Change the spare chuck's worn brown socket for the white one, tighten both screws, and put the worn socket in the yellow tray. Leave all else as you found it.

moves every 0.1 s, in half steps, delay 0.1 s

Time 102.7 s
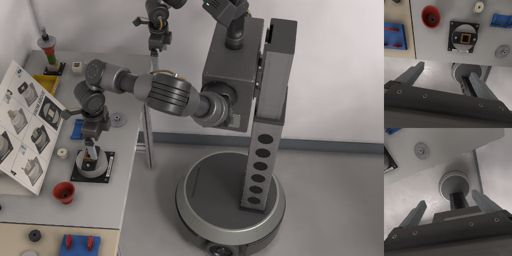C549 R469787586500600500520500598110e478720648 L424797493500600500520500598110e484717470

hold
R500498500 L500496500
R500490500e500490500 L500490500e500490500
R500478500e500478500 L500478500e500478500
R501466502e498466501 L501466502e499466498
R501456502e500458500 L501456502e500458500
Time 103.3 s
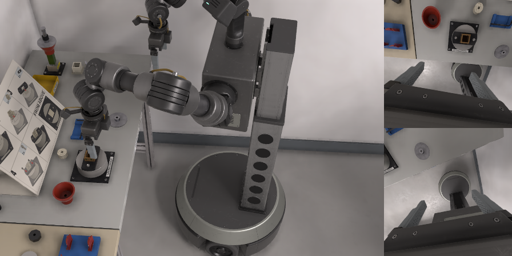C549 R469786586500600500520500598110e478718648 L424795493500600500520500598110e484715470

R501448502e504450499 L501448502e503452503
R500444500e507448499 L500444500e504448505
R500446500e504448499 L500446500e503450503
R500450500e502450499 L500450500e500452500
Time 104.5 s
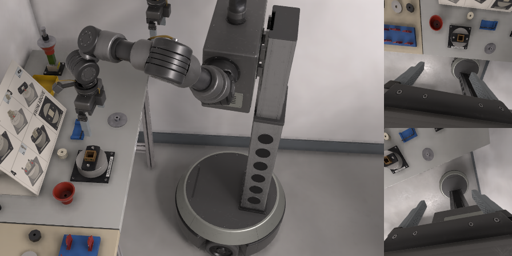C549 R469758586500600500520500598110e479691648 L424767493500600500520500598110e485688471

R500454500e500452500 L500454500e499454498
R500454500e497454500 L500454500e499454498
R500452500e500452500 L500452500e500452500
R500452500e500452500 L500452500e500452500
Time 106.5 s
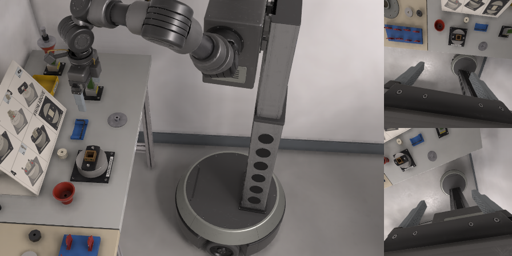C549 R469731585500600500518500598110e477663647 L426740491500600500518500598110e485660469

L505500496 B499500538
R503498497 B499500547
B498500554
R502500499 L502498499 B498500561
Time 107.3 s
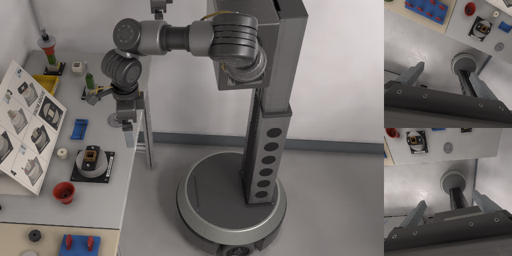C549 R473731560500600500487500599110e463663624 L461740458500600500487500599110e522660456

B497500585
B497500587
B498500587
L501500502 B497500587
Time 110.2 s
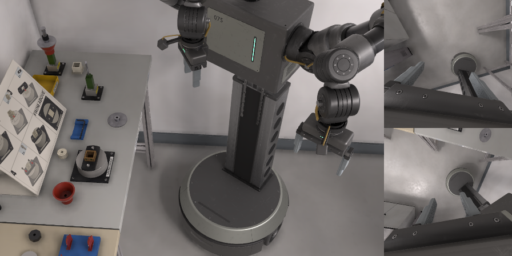C549 R497747515500600500470500595050e448666555 L580740434500600500420500560110e626660478

R406582506500594500500
R404584507500594500500e429552515
R406584508500594500500e440542521
R406582508498594501500e441546523
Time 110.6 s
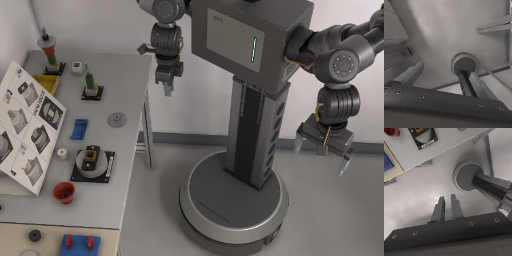C549 R479763516500600501531499595015e433678556 L580740433500600500420500560110e626660478

R406582508498596501500e438560523
R404582507500594500500e438568523
R403584505500594500500e440570524
R404584507500594500500e444572526
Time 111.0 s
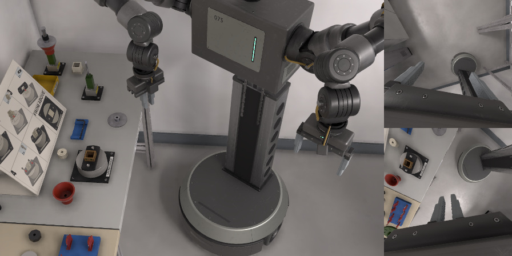C549 R461779518501600500580499559015e421688560 L580740434499600500420500560110e626660478

R404584507498594501500e451568528
R407584507498594501500e455570530
R406582506500594503500
R406582506500594500500
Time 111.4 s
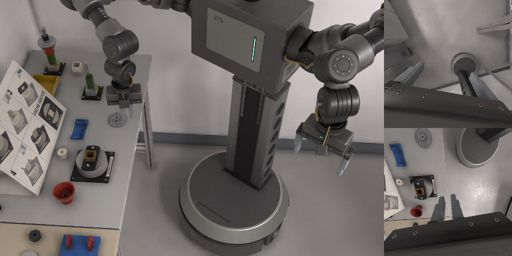C549 R443795519501600500600499502015e411701566 L580740434500600500420500560110e626660478

R404582507500594500500
R406582506498594501500
R409580506500590503500
R416574505498584501500
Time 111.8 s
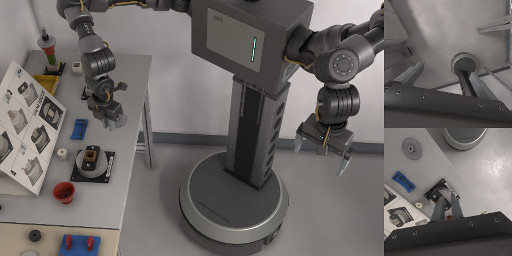C549 R425810520501600500582499443015e404715571 L580740434500600500420500560110e626660478

R439554504498562501500
R462534501498540501500
R483514498498518501500
R490508498500510500500
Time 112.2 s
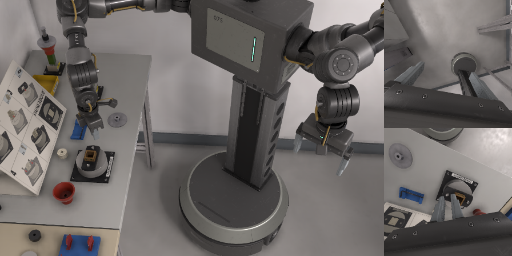C549 R412822521500600500550500414015e402724575 L579740434500600500420500560110e626660478

R497502500500504500500
R497502500
R497500500500502500500
hold
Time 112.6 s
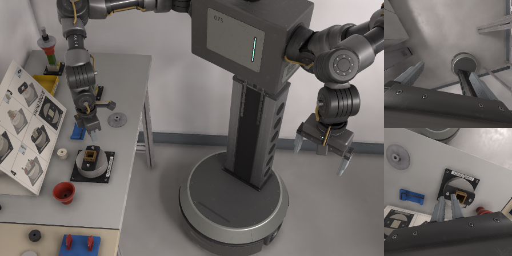C549 R411823521500600500546500411015e401725575 L580740434500600500420500560110e626660478

R500500500
hold
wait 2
R496518501
R492534499
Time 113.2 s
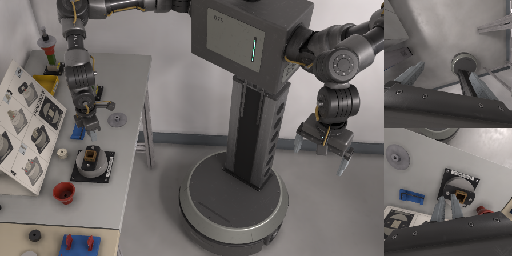C549 R411823521500600500545500411015e402726575 L580740434500600500420500560110e626660478

R489550499500502500500
R489550496498502501500
R490544498
R494534499
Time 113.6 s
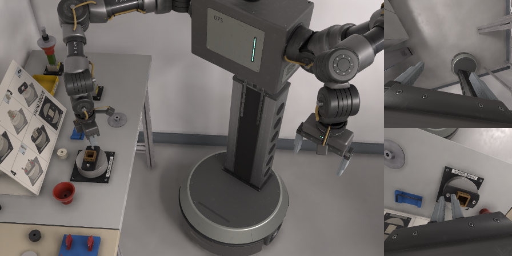C549 R409831521500600500545500411015e402731573 L580740434500600500420500560110e626660478

R499526498
R501522502
R500514500
hold
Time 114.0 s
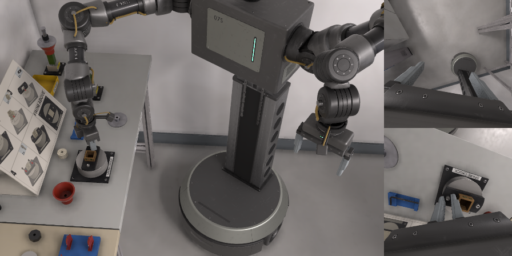C549 R408837521500600500545500411015e402735572 L580740434500600500420500560110e626660478

hold
hold
R501500502500500500485
hold
R500502500
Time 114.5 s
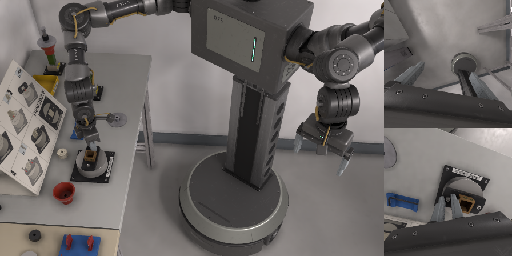C549 R408837521500600500545500411015e402735572 L580740434500600500420500560110e626660478

hold
hold
hold
R500502500500454500500
R500502500500408500500
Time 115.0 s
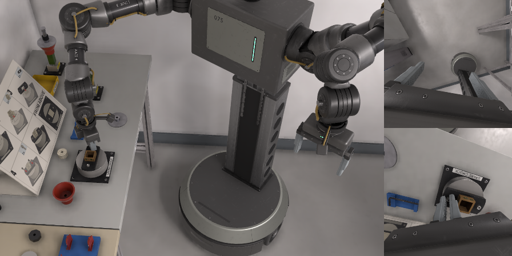C549 R408837521500600500545500411009e402735572 L580740434500600500420500560110e626660478

R500502500500378500500e503474485
R500502500500376500500e504480489
R500502500500394500500e501492494
R500502500500418500515
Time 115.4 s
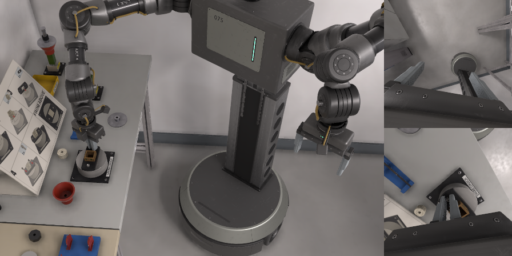C549 R408837521500600500590500457009e403732570 L580740434500600500420500560110e626660478

R500502500500452500504
hold
hold
hold
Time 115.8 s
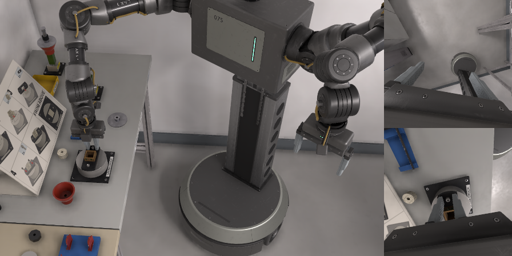C549 R408838521500600500600500495014e403731570 L580740434500600500420500560110e626660478

hold
hold
hold
R494500489
R490500485
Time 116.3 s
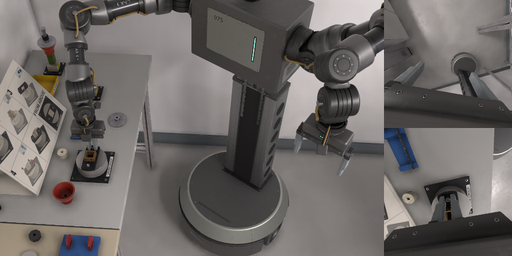C549 R408838521500600500600500494013e403731570 L580740434500600500420500560110e626660478

R491500502
R496498527
R506498532
R514500517
